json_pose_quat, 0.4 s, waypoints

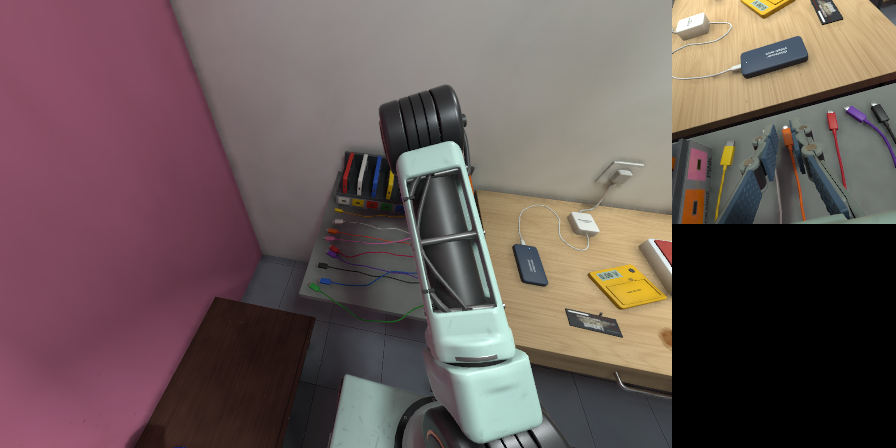R 555 -110 52, 3 -70 -71, -100 -3 -1, 19. Base. Camera -5 154 696, 63 16 -76, 24 -97 0
{"arm": {"position": [0.555, -0.110, 0.052], "rotation": [0.263, 0.664, -0.643, 0.276], "gripper": 0.019}, "base": [0.000, 0.000, 0.000]}

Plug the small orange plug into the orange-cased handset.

{"arm": {"position": [0.553, -0.111, 0.022], "rotation": [0.263, 0.666, -0.640, 0.277]}}
